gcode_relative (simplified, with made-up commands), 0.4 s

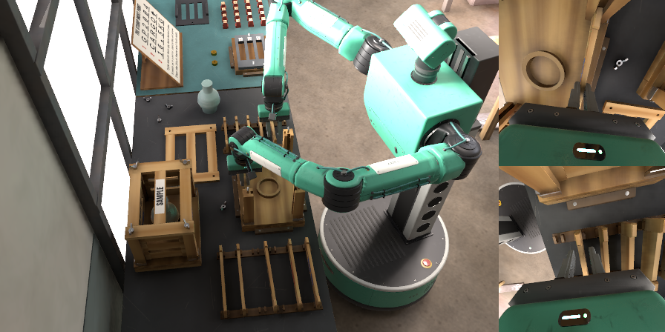R 446 -254 49, 3 13 -99, 97 -26 -1, 28. L 634 -58 75, 0 1 -100, 96 -26 0, 8. Base. Camera 980 956 1472, -21 -60 -77, -93 36 -2

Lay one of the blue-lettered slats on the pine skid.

T1 G91 G1 X-0.3 Y0.2 Z-3.1
T2 G91 G1 X0.2 Y0.5 Z-2.0 A0.0 B0.0 C0.0 S0.0
